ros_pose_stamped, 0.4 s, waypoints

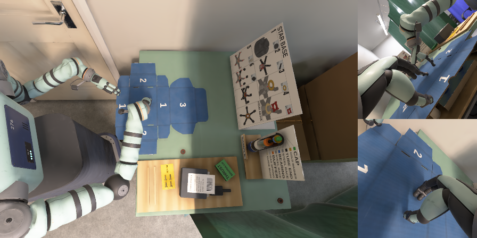R 496 79 17, -7 -10 -99, 60 79 -12, 35, tips 13 15 104, 17 61 104, 4 63 104. L 375 194 52, 43 -39 -82, -61 54 -57, 49, tips 13 -8 105, 18 -71 105, 4 -70 106. Base. Camera 493 -245 930, 15 24 -96, 94 -33 7
right_pose: {position: {x: 0.4959, y: 0.0789, z: 0.0168}, orientation: {x: -0.316, y: -0.947, z: 0.058, w: 0.019}}
right_gripper: {position: 0.0346}
right_thumb: {thumb_x: 0.0128, thumb_y: 0.0149, thumb_z: 0.1043}
right_index: {index_x: 0.0172, index_y: 0.0615, index_z: 0.1044}
right_middle: {middle_x: 0.0037, middle_y: 0.0627, middle_z: 0.1044}
left_pose: {position: {x: 0.3751, y: 0.1938, z: 0.0523}, orientation: {x: -0.390, y: 0.870, z: -0.276, w: 0.121}}
left_gripper: {position: 0.0493}
left_thumb: {thumb_x: 0.0129, thumb_y: -0.0083, thumb_z: 0.1046}
left_index: {index_x: 0.0177, index_y: -0.0705, index_z: 0.1052}
left_middle: {middle_x: 0.0039, middle_y: -0.0700, middle_z: 0.1058}
base: {forward: 0.0000, left: 0.0000, turn_left: 0.000}

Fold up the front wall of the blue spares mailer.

right_pose: {position: {x: 0.4951, y: 0.0762, z: 0.0055}, orientation: {x: -0.315, y: -0.946, z: 0.067, w: 0.022}}
right_gripper: {position: 0.0386}
right_thumb: {thumb_x: 0.0130, thumb_y: 0.0154, thumb_z: 0.1043}
right_index: {index_x: 0.0184, index_y: 0.0673, index_z: 0.1063}
right_middle: {middle_x: 0.0028, middle_y: 0.0650, middle_z: 0.1063}
left_pose: {position: {x: 0.3778, y: 0.1942, z: 0.0518}, orientation: {x: -0.390, y: 0.870, z: -0.275, w: 0.120}}
left_gripper: {position: 0.0496}
left_thumb: {thumb_x: 0.0130, thumb_y: -0.0084, thumb_z: 0.1046}
left_index: {index_x: 0.0177, index_y: -0.0708, index_z: 0.1052}
left_middle: {middle_x: 0.0038, middle_y: -0.0702, middle_z: 0.1058}
base: {forward: -0.0001, left: 0.0000, turn_left: 0.000}
